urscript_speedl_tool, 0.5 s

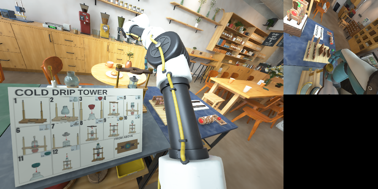R 96 168 603, 1 100 0, 100 -1 -5, 39, tips 15 20 124, 24 74 125, 6 74 125, -9 40 66, -21 39 59. Base. Head -57 23. Camera 1239, 12 51 85, 97 -23 0

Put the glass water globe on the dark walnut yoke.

speedl(in_tool([-0.002, 0.003, -0.004, 0.00, 0.00, -0.68]), a=5)
rq_move(153)
set_thumb([0.000, 0.000, 0.000])
set_index([0.000, 0.000, 0.000])
set_middle([0.000, 0.000, 0.000])
set_ring([0.000, 0.000, 0.000])
set_little([0.000, 0.000, 0.000])
set_base([0.000, 0.000, 0.000])
set_head([0.00, 0.00])
